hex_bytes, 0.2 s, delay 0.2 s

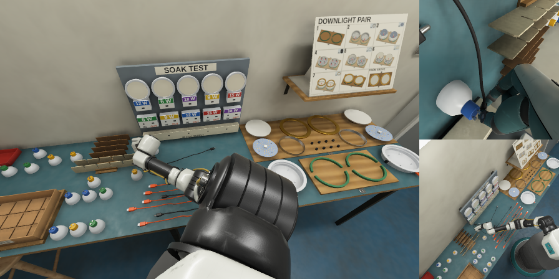R -328 669 615, 5 51 86, -93 34 -15, 1, tips 15 36 124, 16 58 126, 6 45 63, -10 43 57, -22 42 51. Base. Head -69 46. Camera 722, 0 72 69, 100 0 0

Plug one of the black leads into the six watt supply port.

7D67F98367EC80C7F8FFF8008008008008008008008007F2800800800800800800800800800800800
